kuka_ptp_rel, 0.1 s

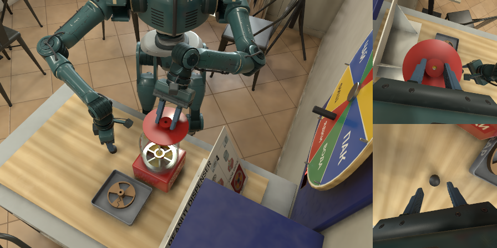R joints 69 45 -80 88 -104 84 -56, 502 -249 83, 0 0 -100, 99 14 0, 55. L joints 81 8 -59 80 -125 89 33, 586 -38 330, 49 -26 -83, -47 -88 0, 39. Torso joints 432. Base. Camera 1078 -46 1037, -56 8 -82, 5 100 6

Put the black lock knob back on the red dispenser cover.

R: PTP_REL {A1 -0.42, A2 -0.03, A3 -0.16, A4 -0.25, A5 -0.24, A6 -0.54, A7 -0.14}
L: PTP_REL {A1 -0.51, A2 -0.90, A3 -0.90, A4 -0.97, A5 -1.07, A6 -0.91, A7 0.65}
L: GRIP(29.8)
